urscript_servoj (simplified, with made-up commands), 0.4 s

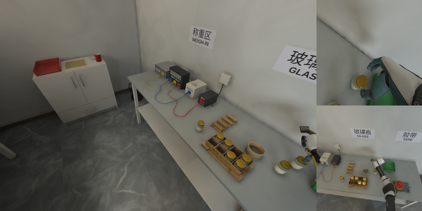R joints 27 48 57 21 -60 35, 460 -701 109, 0 0 -100, 59 -81 0, 61, tips 15 9 124, 24 85 125, 6 85 125, -10 40 66, -21 39 60. Torso joints 374. Base. Camera 88 0 705, 76 6 -65, 7 -100 -1
servoj([0.4720, 0.8322, 0.9910, 0.3663, -1.0480, 0.6195])
rq_move(92)
set_thumb([0.015, 0.009, 0.124])
set_index([0.024, 0.085, 0.125])
set_middle([0.006, 0.085, 0.125])
set_ring([-0.010, 0.040, 0.066])
set_little([-0.021, 0.039, 0.060])
set_torso([0.374])
set_base([0.000, 0.000, 0.0000])

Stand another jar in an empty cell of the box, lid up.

servoj([0.4830, 0.8030, 0.9292, 0.3417, -0.9934, 0.6093])
rq_move(123)
set_thumb([0.015, 0.015, 0.124])
set_index([0.024, 0.079, 0.125])
set_middle([0.006, 0.079, 0.125])
set_ring([-0.010, 0.041, 0.066])
set_base([0.000, 0.000, 0.0002])
